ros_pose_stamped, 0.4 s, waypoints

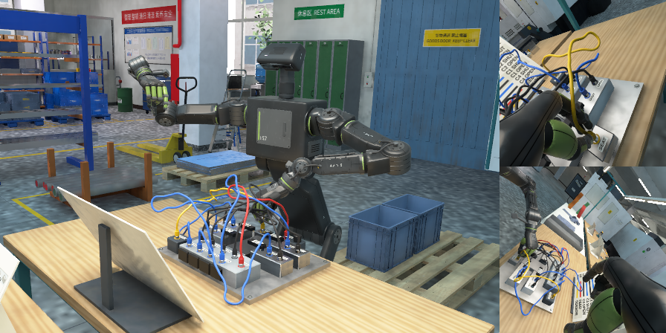R 454 -255 432, 16 31 -94, 22 91 34, 48, tips 14 3 124, 15 90 125, 6 43 75, -10 40 66, -21 39 59. L 359 153 91, -2 -12 -99, -72 69 -7, 5, tips 15 -36 124, 24 -56 126, 7 -56 125, -10 -40 66, -21 -39 60. Base. Camera 1553 1011 612, -77 -60 -23, -62 79 3
right_pose: {position: {x: 0.4538, y: -0.2551, z: 0.4316}, orientation: {x: 0.123, y: 0.976, z: 0.167, w: 0.061}}
right_gripper: {position: 0.0483}
right_thumb: {thumb_x: 0.0145, thumb_y: 0.0033, thumb_z: 0.1244}
right_index: {index_x: 0.0152, index_y: 0.0898, index_z: 0.1254}
right_middle: {middle_x: 0.0065, middle_y: 0.0434, middle_z: 0.0745}
right_ring: {ring_x: -0.0097, ring_y: 0.0400, ring_z: 0.0661}
right_little: {little_x: -0.0213, little_y: 0.0388, little_z: 0.0592}
left_pose: {position: {x: 0.3588, y: 0.1530, z: 0.0913}, orientation: {x: 0.390, y: -0.919, z: 0.050, w: 0.030}}
left_gripper: {position: 0.0047}
left_thumb: {thumb_x: 0.0147, thumb_y: -0.0361, thumb_z: 0.1242}
left_index: {index_x: 0.0240, index_y: -0.0557, index_z: 0.1255}
left_middle: {middle_x: 0.0067, middle_y: -0.0558, middle_z: 0.1253}
left_ring: {ring_x: -0.0100, ring_y: -0.0399, ring_z: 0.0663}
left_little: {little_x: -0.0210, little_y: -0.0388, little_z: 0.0599}
base: {forward: 0.0000, left: 0.0000, turn_left: 0.000}

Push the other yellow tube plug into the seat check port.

right_pose: {position: {x: 0.4537, y: -0.2549, z: 0.4316}, orientation: {x: 0.122, y: 0.976, z: 0.168, w: 0.060}}
right_thumb: {thumb_x: 0.0145, thumb_y: 0.0032, thumb_z: 0.1244}
right_index: {index_x: 0.0147, index_y: 0.0895, index_z: 0.1249}
right_middle: {middle_x: 0.0061, middle_y: 0.0435, middle_z: 0.0740}
right_ring: {ring_x: -0.0098, ring_y: 0.0400, ring_z: 0.0660}
right_little: {little_x: -0.0207, little_y: 0.0389, little_z: 0.0588}
left_pose: {position: {x: 0.3588, y: 0.1535, z: 0.0892}, orientation: {x: 0.390, y: -0.919, z: 0.050, w: 0.031}}
left_gripper: {position: 0.0000}
left_thumb: {thumb_x: 0.0162, thumb_y: -0.0437, thumb_z: 0.1215}
left_index: {index_x: 0.0233, index_y: -0.0509, index_z: 0.1239}
left_middle: {middle_x: 0.0059, middle_y: -0.0521, middle_z: 0.1236}
left_ring: {ring_x: -0.0100, ring_y: -0.0399, ring_z: 0.0653}
left_little: {little_x: -0.0210, little_y: -0.0388, little_z: 0.0589}
base: {forward: -0.0001, left: 0.0001, turn_left: 0.000}
